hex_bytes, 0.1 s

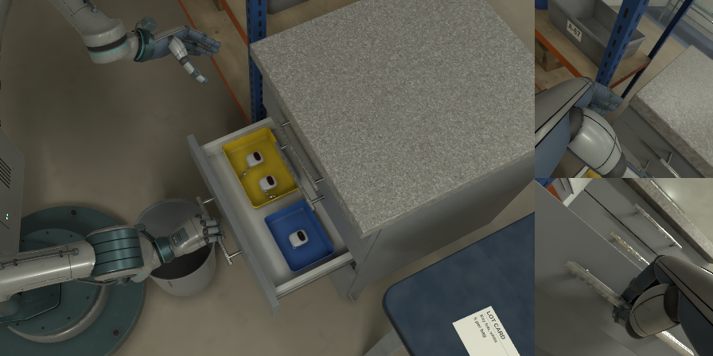R -129 1361 509, 65 67 35, 59 -74 32, 0, tips 16 45 121, 20 53 120, 5 47 121, -11 50 117, -27 56 107. L -122 988 736, 79 53 -31, -18 -28 -94, 93, tips 15 10 122, 21 -103 119, 4 -105 123, -13 -106 119, -28 -102 98. Camera 1374, 0 91 43, 100 0 0

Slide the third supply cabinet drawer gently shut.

7FD88489F800800800FFF8008008008027F27FD8008008008008008008017EF800800800800800800800000800800800800800800800800800800800800800800800
